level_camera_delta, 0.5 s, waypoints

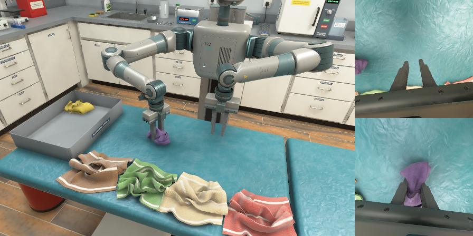R -80 707 877, 0 100 0, 67 0 74, 32. L 187 592 780, 0 100 1, 95 0 -32, 30. Base. Camera 724, 1 56 83, 100 -3 0

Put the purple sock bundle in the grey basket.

R478420513499497500496 L500500500 B500500500
